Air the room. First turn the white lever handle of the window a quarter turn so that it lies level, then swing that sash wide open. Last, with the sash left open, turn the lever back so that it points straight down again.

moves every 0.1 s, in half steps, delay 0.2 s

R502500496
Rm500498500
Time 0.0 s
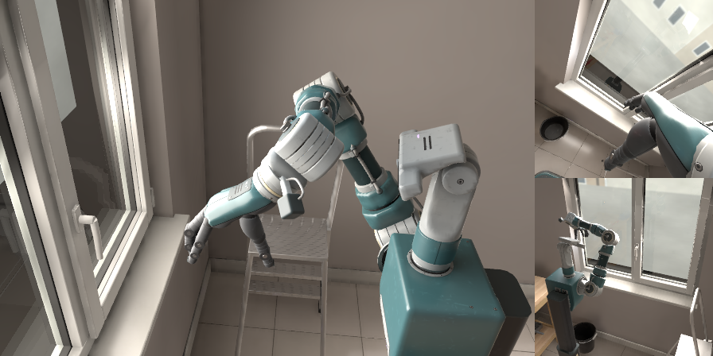C533 R493627386499600500400499508096t515488623i521606624m504606625r487607622l472604602e535598464

Ri498500500m500481499r500489501l500498501
Ri496500500m500456485r500458494l502476507
Ri495500500m502444462r502436467l506446496
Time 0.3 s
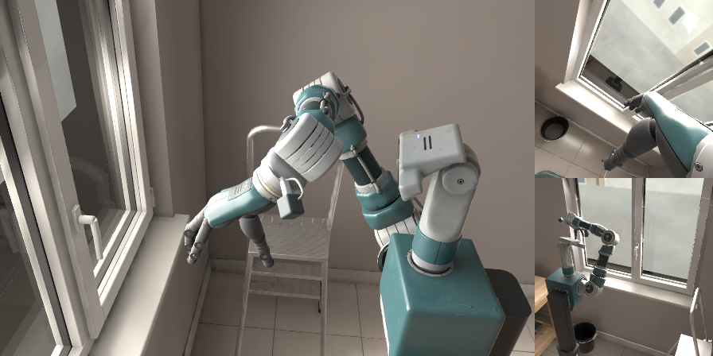C533 R493627386499600500400499508096t515488623i521606624m504602625r487605622l472604602e535598464

Rm502457456r503447447l507438468
Ri498500500m502481467r502475452l504461454
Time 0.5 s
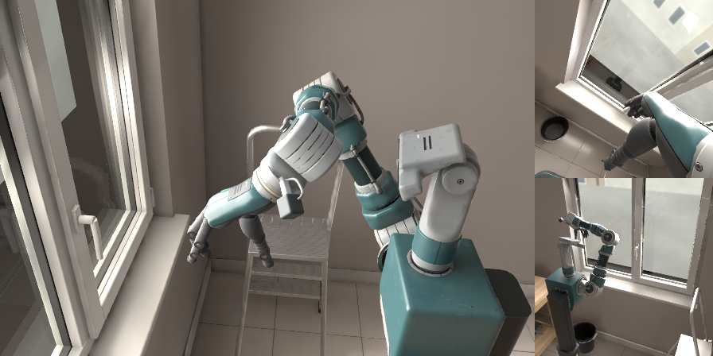C533 R493627386499600500400499508087t515488623i518605624m504574618r487579621l473591608e535598464

Rm501495486l501487464
Rm500498493l501500485
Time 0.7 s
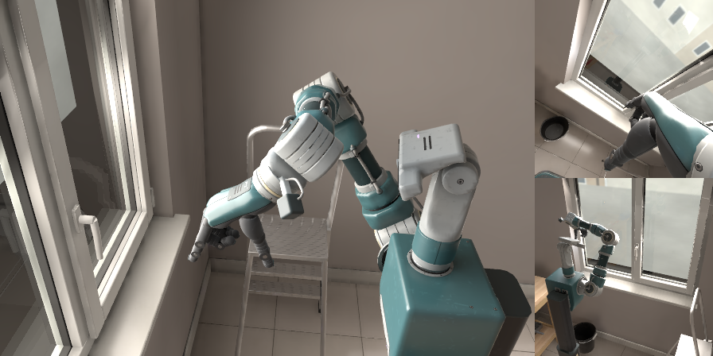C533 R493627386499600500400499508072t515488623i516604624m506544582r490539574l478539578e535598464

Ri499499500m500500495r500500498l501500494
R498502504496496498500t500506501i499494501l501500496
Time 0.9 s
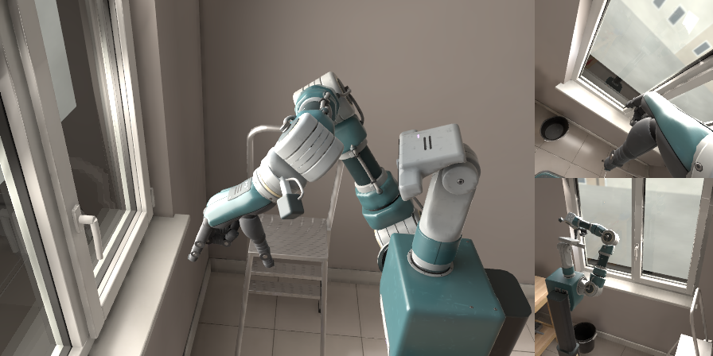C533 R493627386499600500400499508072t515488623i516605624m506543578r490540567l478539564e535598464

R491506511490492495500t500511501i500489501
R476518533477484488500t500512501i500486501
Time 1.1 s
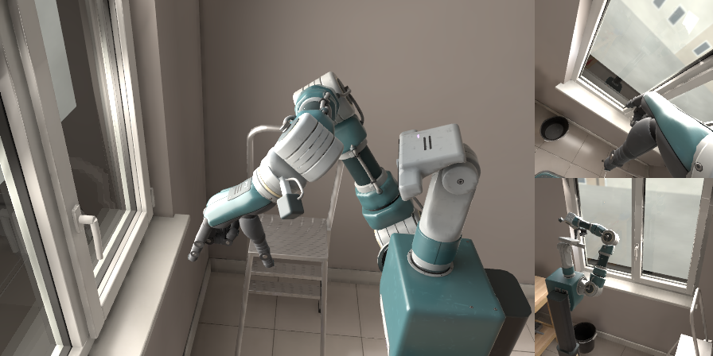C533 R493627386500600499400500507070t515489623i515603624m506544574r490540567l479539561e534598465

R459530551461474483500t500513500i500487500
R443546572443468482500t500513500i500487500
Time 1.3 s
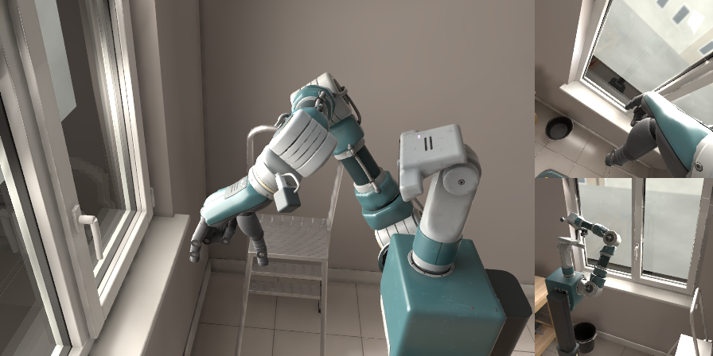C533 R491629388503600492400503502057t515498624i515594625m506544574r490540567l479539560e532602471

R436558586431466485500t500513500i500488500e473650665
R438568592422472493500t500514500i500488500e501668662
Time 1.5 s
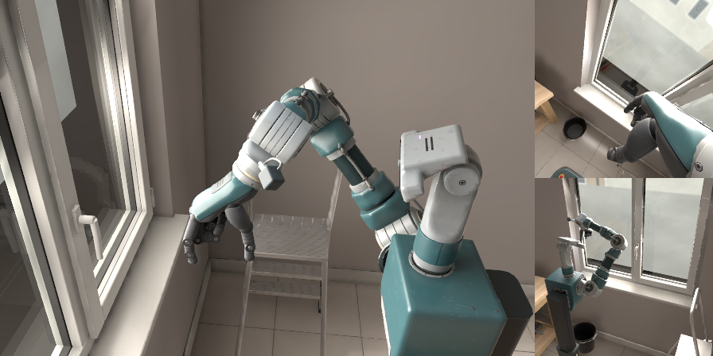C533 R485633395511596475401509489045t515505624i515586625m506544574r490540567l479539560e527613485

R444574589420482501500t500504500i500497500
R449576583423496507500t500513498i501487498m500500498r500501498l500500498
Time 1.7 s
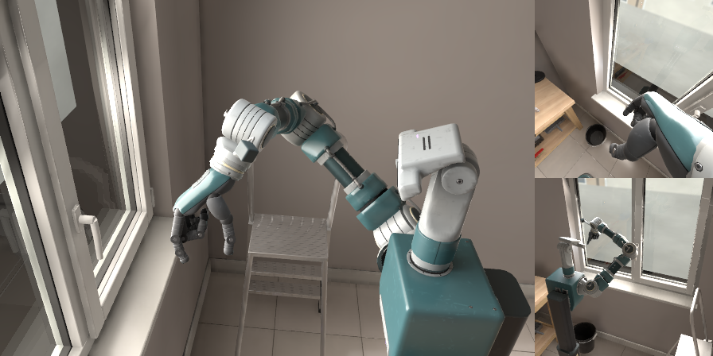C533 R478640404519586452403507476034t515513624i515579625m506544574r490540567l479539560e527630502

R449576581427506513500t500501500i500497500m500500501r500501500l500500499
R447574581433518518500t500502500m500500501
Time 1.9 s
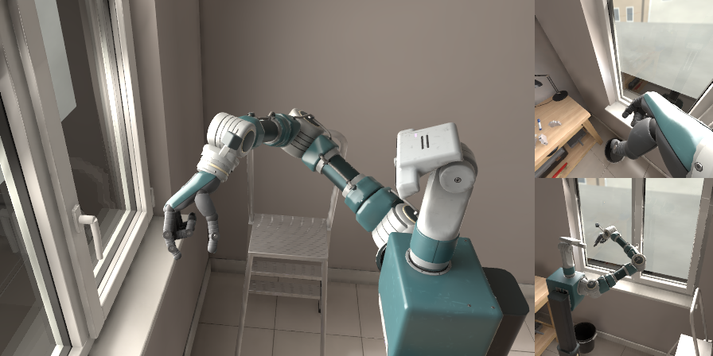C533 R473647413518570431404498472029t515516624i515576625m506544574r490540566l479539560e531647515

R445574581437528520500t500504500i500496500m500500501r501500500
R443574578445538520500t501515497i501485497m500500497r500500497l501501498
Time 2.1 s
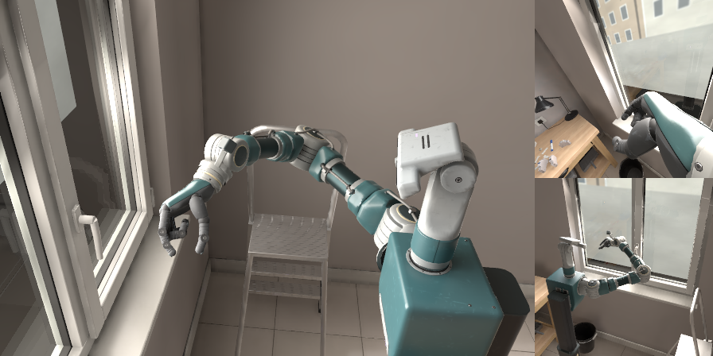C533 R467654421511552415403486479024t515519624i515573625m506544574r490541566l478539559e539661523

R441574578451546521500t500502500i500498500m501500500r500499500l501500501
R441570572459550519500t499496501i499507501m500500501r500500501
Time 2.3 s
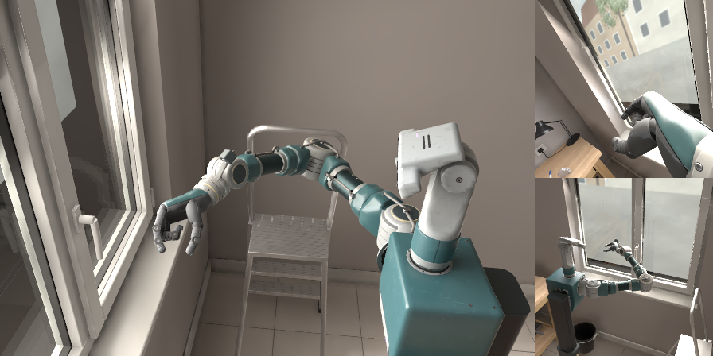C533 R460661429496534406403476495017t515524623i516567624m506544573r490540565l479539559e547671527

R442566566463552518500t499491502l500500502e514508505
R442562564469554518500e494518496
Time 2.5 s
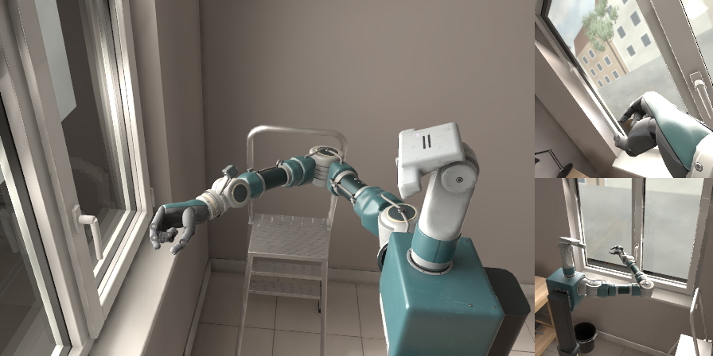C533 R454669437478519404406470515017t515524624i516568625m507544573r490540566l479539559e551673529

R440572566473560514500
R438570566475564514500
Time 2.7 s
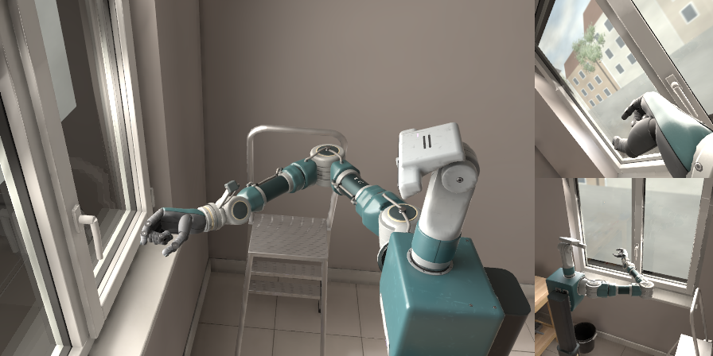C533 R447674445460506408413468536024t515520624i515574625m506544574r490540566l479539560e551675529

R440572562475568510500
R442572556477572509500
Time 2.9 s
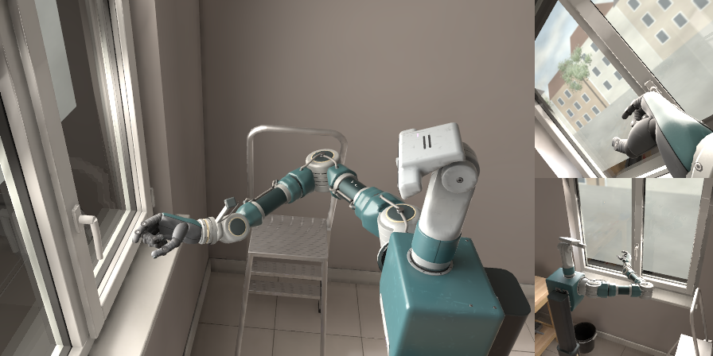C533 R440681453441496419425467557025t515519625i515574625m506544574r490540566l479539560e548679527

R444568553478576505500
R449562545480576499500e427562427
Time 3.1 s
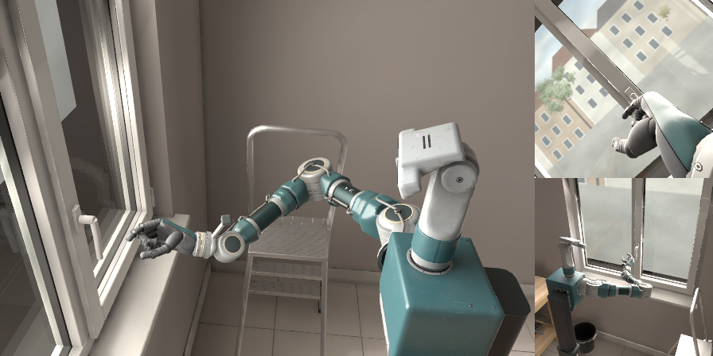C533 R433689460423488437442471576025t515519625i515574625m506544574r490540566l479539560e542685523

R455552537480576495500e425556419
R464538526481568491500e433546419
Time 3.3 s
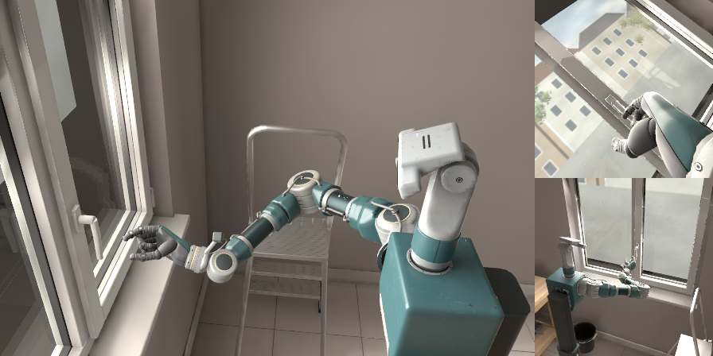C533 R427696467410484460464477590025t515519625i515574625m506544574r490540566l479539560e536692516

R473530516483556489500e445536426
R483514509487540491500e462524443
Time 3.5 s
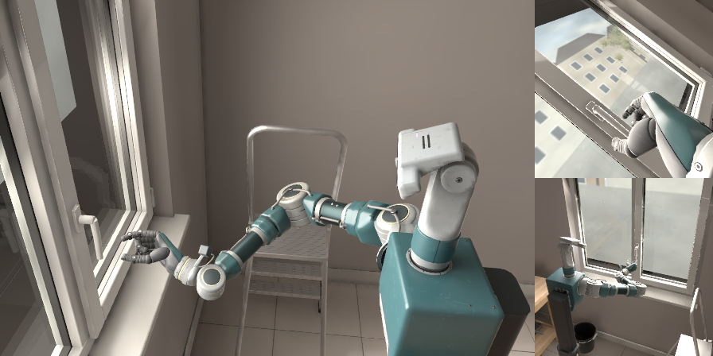C533 R423701471402485485487483598025t515519625i515574625m506544574r490540566l479539560e529697508

R492508503490526493500e477520460
R496502500494514496500e489514477
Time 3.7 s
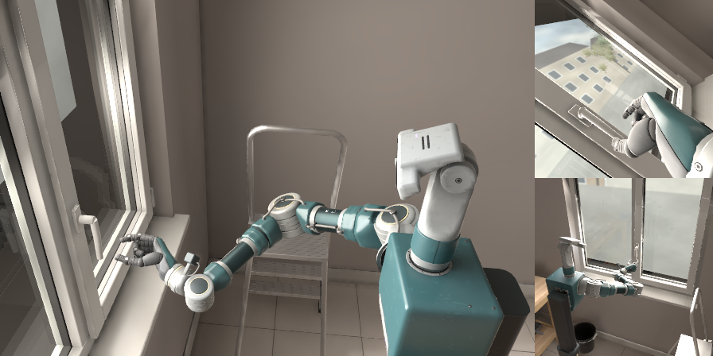C533 R421703473401488500502488599025t515519625i515574625m506544574r490540566l479539560e525700502

hold
hold
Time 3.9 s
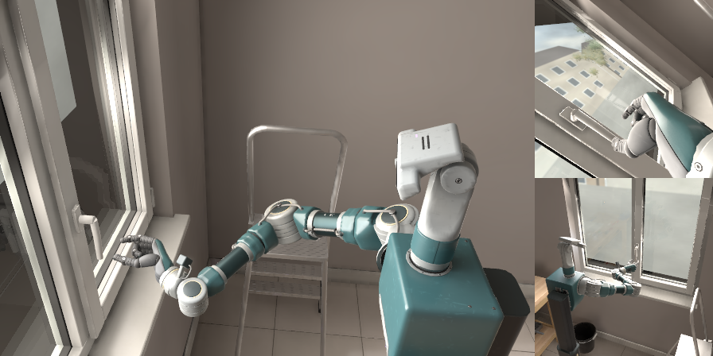C533 R420704474401490506507491599025t515519625i515574625m506544574r490540566l479539560e524701500

R502498496500500500500
Rt500502500i500499500
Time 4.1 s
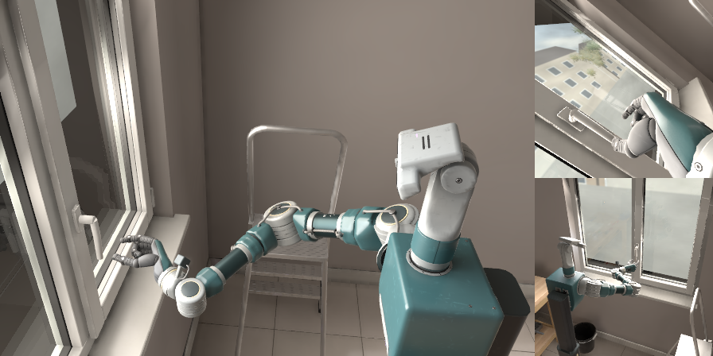C533 R420703474401490507508491599025t515519625i515574625m506544574r490540566l479539560e523701499

R484496493t500506500i500495500e493508486
R457492487e484520463
R441494486500500498500t500505500i500495500e479526449
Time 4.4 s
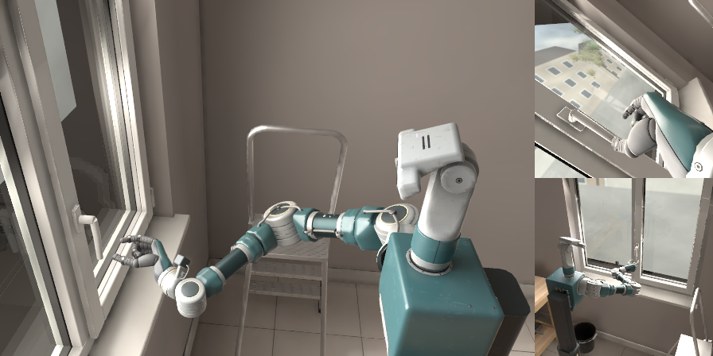C533 R420703474401490507508491599024t515520625i515574625m506544574r490540566l479539560e523701499

R442498492t500505500i500495500e477516452
R456498499t500505500i500495500
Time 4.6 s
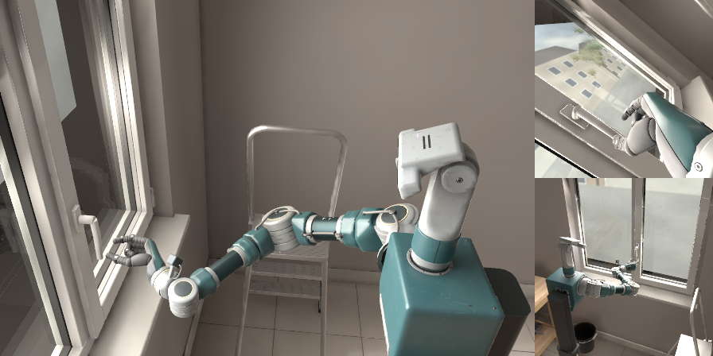C533 R413703473401491507508491599017t515525625i515570625m506544574r490540566l479539560e521704493

R470496502t500505500i500495500
R482496501t500505500i500494500
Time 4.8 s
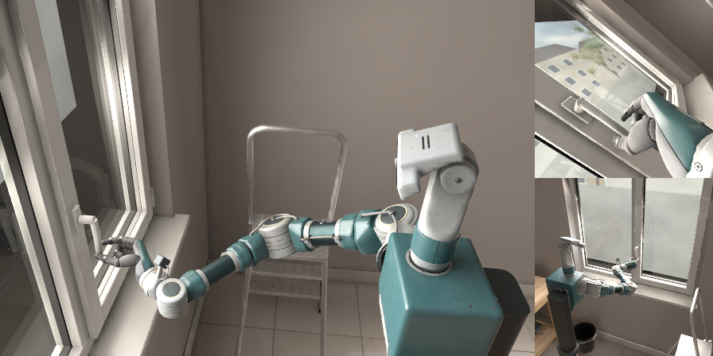C533 R408703472401491507508491599014t515527625i515568626m506544574r490540566l479539560e520705491

R490498499500502500500t500504500i500494500
Rt500505500i500494500
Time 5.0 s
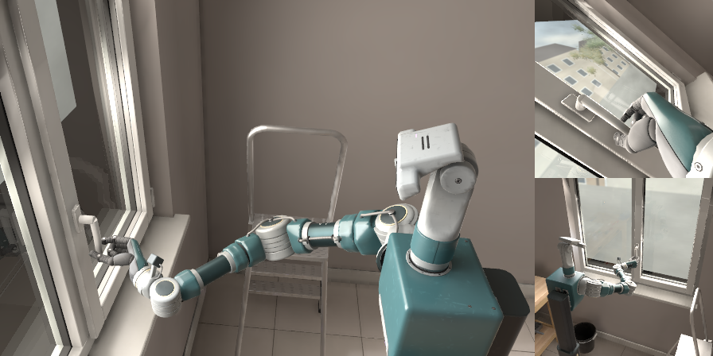C533 R405703473401491507508491599009t515531625i515564626m506544574r490540566l479539560e518705488

R500498496t500505500i501494500
Rt500505500i501494500
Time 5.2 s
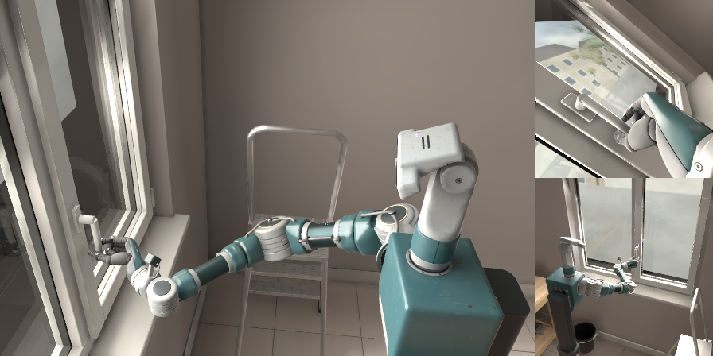C533 R404703473401491508509491599004t515533625i515560626m506544574r490540566l479539560e517704487

Rt500500499i501494500
Ri501494500
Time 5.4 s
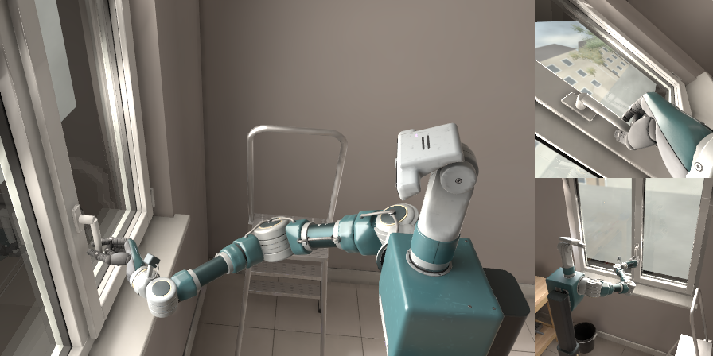C533 R404702473401491508509491599000t515535625i516557626m506544574r490540566l479539560e517704487

Rt501507498i501495498r500500499
Rt502518494i503485493m500500497r500500497l500500498
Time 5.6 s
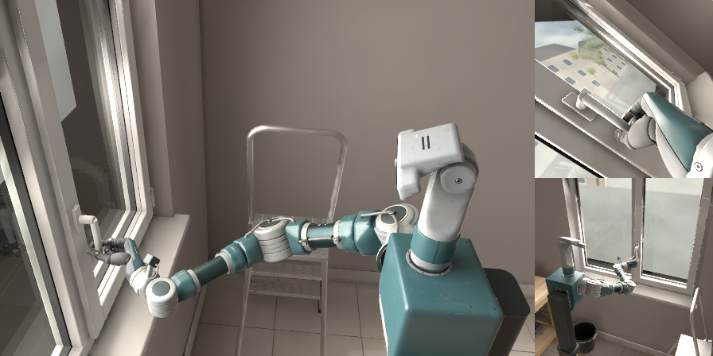C533 R404703473401491508509491599000t515534624i516554626m506544574r490540566l479539560e517704487

Rt503530488i505475486
Rt504535484i505472482m500500497r500500497l501500497
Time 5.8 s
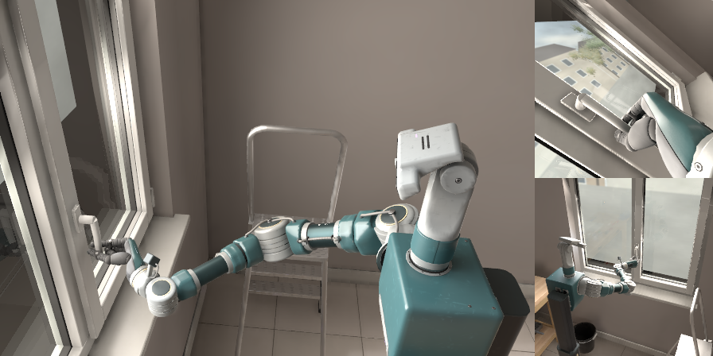C533 R404703473401491508509491599000t515534624i517552626m506544574r490540565l479539559e517704487

R506496494t503532485i504476485m500500497r500500497
R508496495i505477487m500500497l501501497
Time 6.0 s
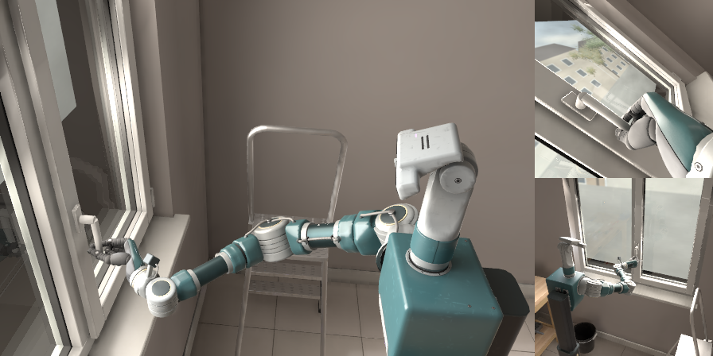C533 R404703473401491508509491599000t515539623i517549623m506544571r491540563l479539558e517704487

R508496495t504529486m500500497r500500497
Rm500500497l500500498
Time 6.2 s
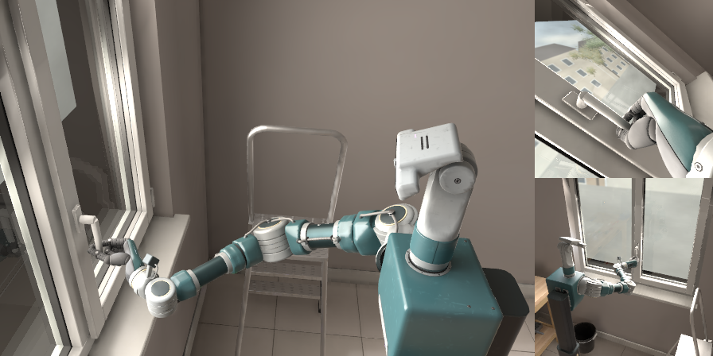C533 R404702473401491508509491599000t515539623i517549623m506544570r491540562l479540556e517704487

Rm500500497r499500497l500500498
Rm500500497l500500498
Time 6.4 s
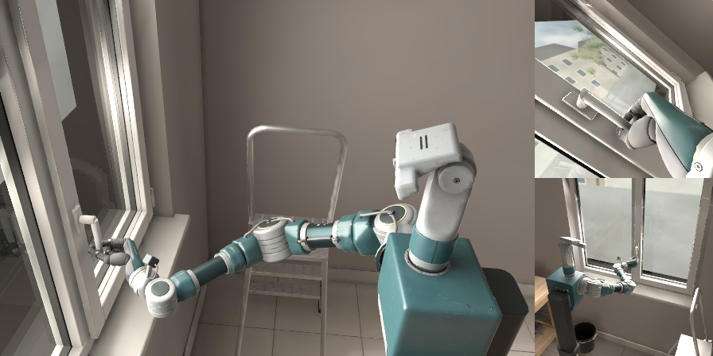C533 R404702473401491508509491599000t515539623i517550624m506544568r491540560l479540555e517704487

R508498501m500500497r500501497l500501498
R509498511m500500497r500501498l500501498
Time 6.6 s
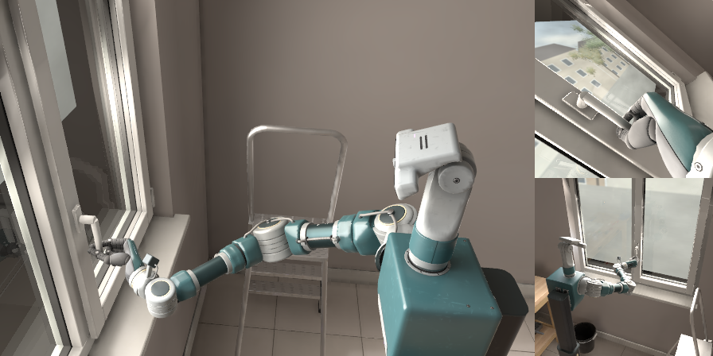C533 R404702473401491508509491599000t515539623i517550624m506544566r490540559l479540553e517704487

R510496525504500500500m500501498
R511494541510500499500i505477487m500501498r500501499
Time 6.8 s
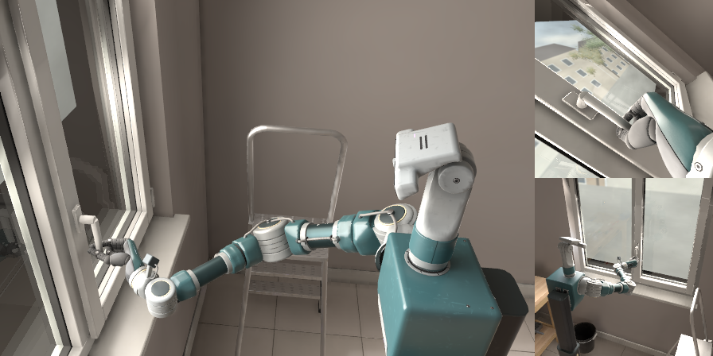C533 R404702473401491508508491599000t515539623i517549623m506544564r490541557l479541552e517705487

R512490559524500498500l500501499
R515480581542502499500i505478487r500502499e519474551
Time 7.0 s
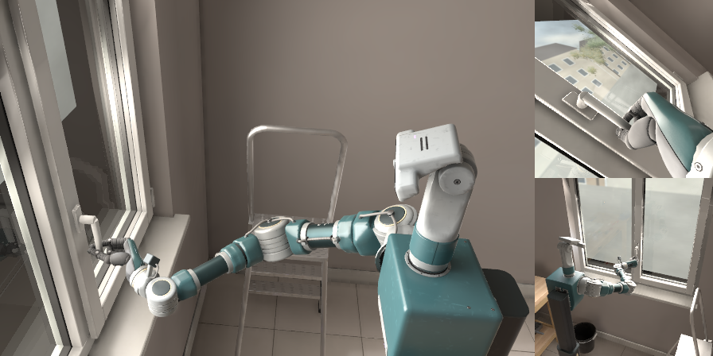C533 R404702473401491507507490599000t515538624i517548623m506545563r490541557l478541552e517705488

R516468599556504500500e520464559
R517456609562506498500i504483489
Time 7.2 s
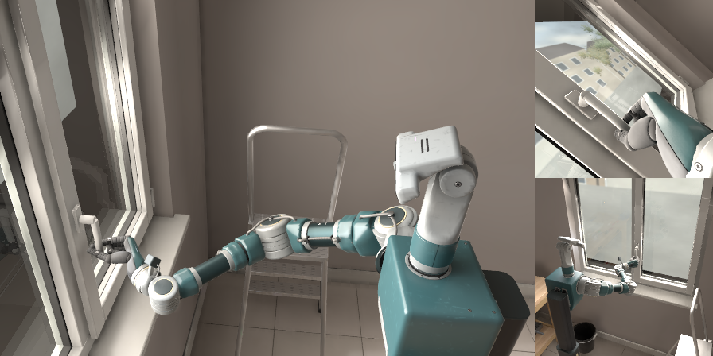C533 R404702475400492503505475597000t516531625i518543621m506545562r490542556l478542551e519703493

R517442603566506498500
R516432589568504500500
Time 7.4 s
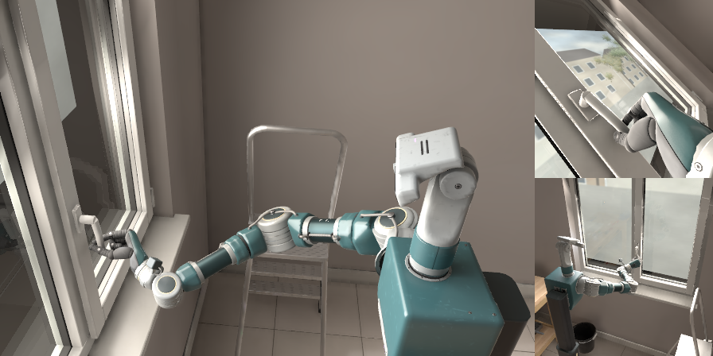C533 R404700482400494502505455589000t515530625i519541620m506545562r490543556l478542551e522700498

R515424573568502500500e519446549
R514418559568502498500e519440547
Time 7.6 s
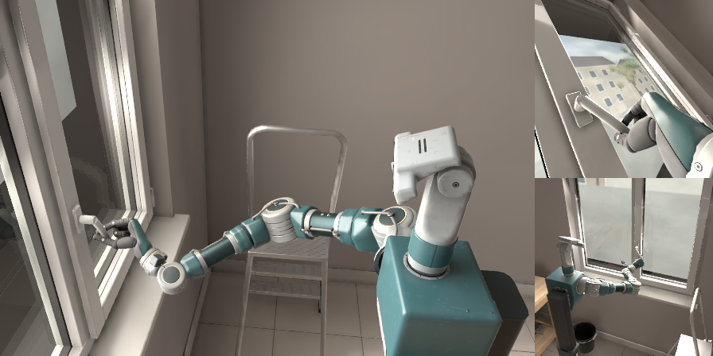C533 R405696488400495501504435576000t515530625i519541620m506545562r490543556l478542551e524697504

R515412549568502498500e517440543
R514406537568500500500e516442537
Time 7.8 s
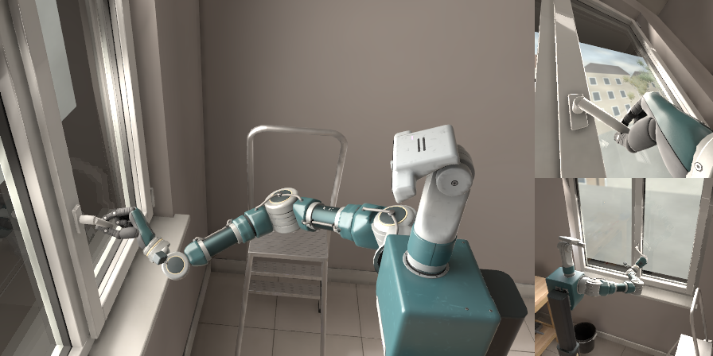C533 R405692492400497500503419558000t514530625i519541620m506545562r490543556l478542551e526692508

R512404525566500500500e514442531
R511408515558500500500e512446525
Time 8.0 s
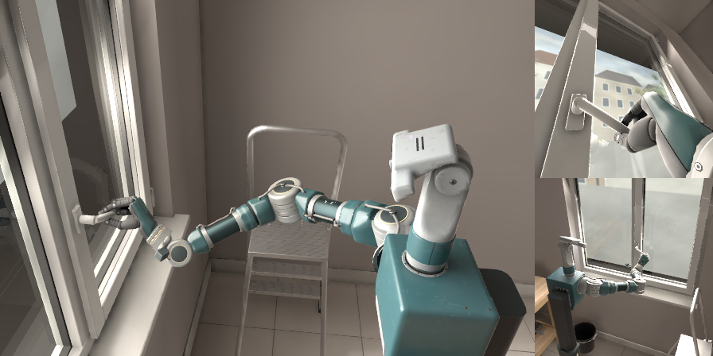C533 R405686494400499499501407537000t514530625i519541620m506545562r490543556l478542551e528687512

R510416507548500501500e507454516
R506430500534500502500
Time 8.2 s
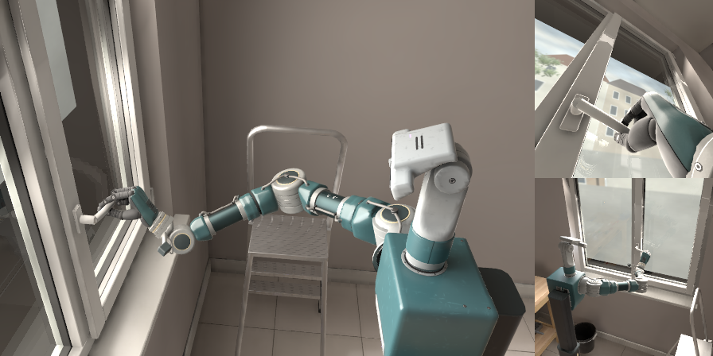C533 R406682495400500499499402521000t515530625i519541620m506545562r490543556l478542551e530684514

R504432500520500503500
R504442498
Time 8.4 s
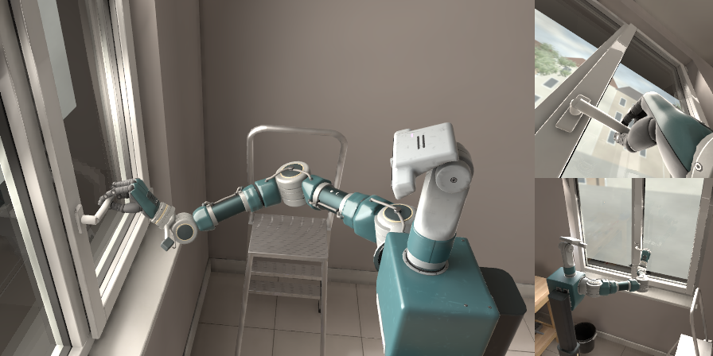C533 R406678495400502499498400504000t515530625i519540620m506545562r490543556l478542551e532679517

hold
hold
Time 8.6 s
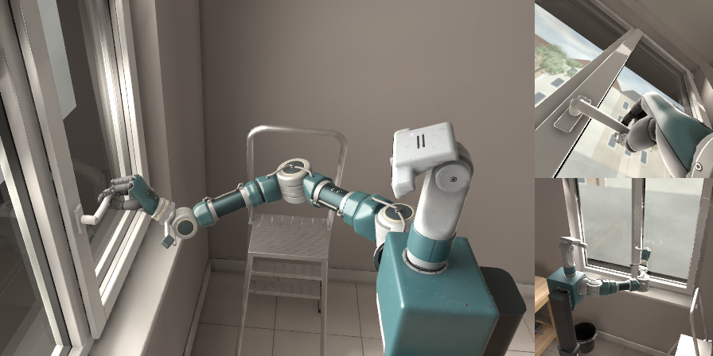C533 R406677495400503499497400500000t516529625i519540619m506545562r490543556l478542551e532679517

R508450499500500506500
hold
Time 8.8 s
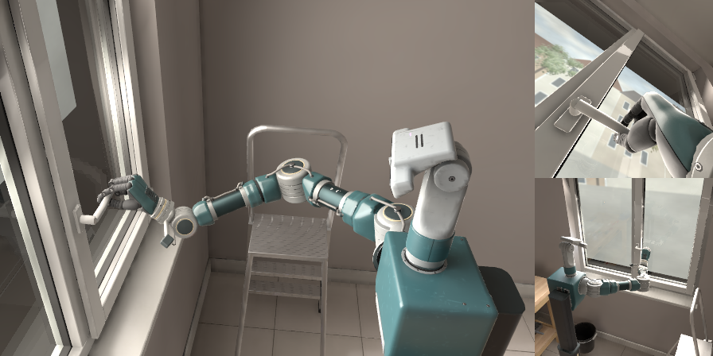C533 R405677495400503499497400500000t515528625i519539619m506545562r490543556l478542551e532678517

Rt504543483i503489492r499500500
R510460497
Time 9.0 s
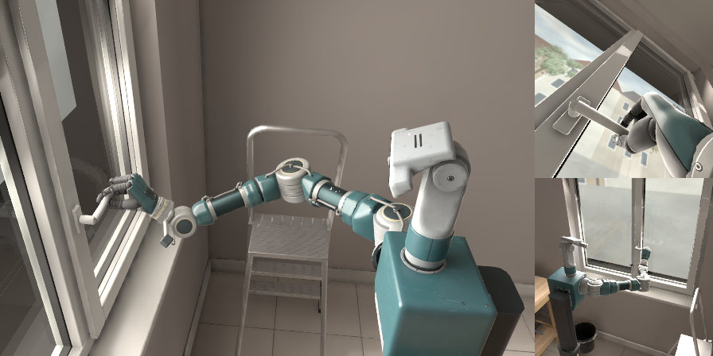C533 R405676495400502499498400500002t515525625i519538619m506545562r490543556l478542551e532678517

R508474497
R508486499
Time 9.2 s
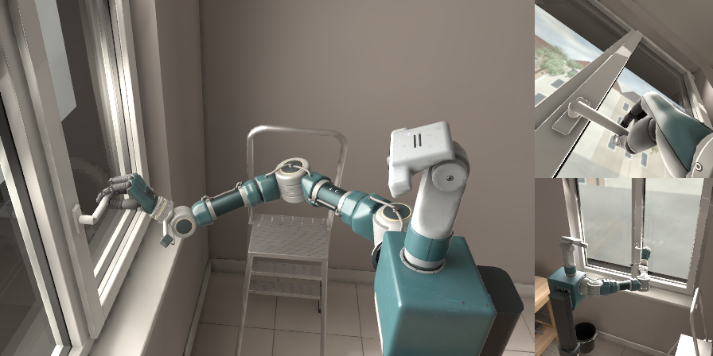C533 R405676495400502499498400500002t515525625i519538618m506545562r490543556l478542551e532678517

R510492499
R518496499500498500500
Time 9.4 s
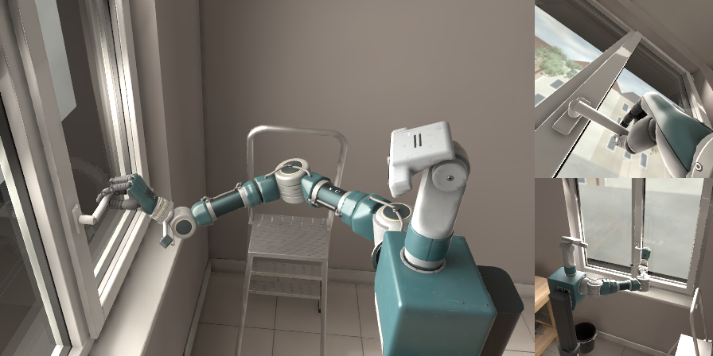C533 R405676495400500499500400500000t515527625i519539619m506545562r490543556l478542551e531679517

R528496500500494500500i503487492
R542496501500492500500
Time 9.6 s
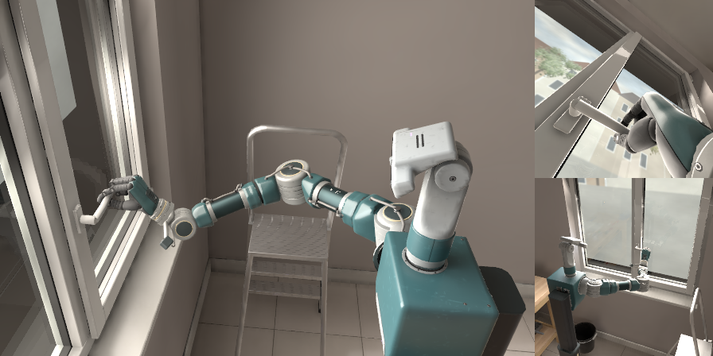C533 R406677495400499499501400500000t515530625i519541619m506545562r490543556l478542551e532679517

R560494504500490502500e534494526
R576492507502490502500e544492533
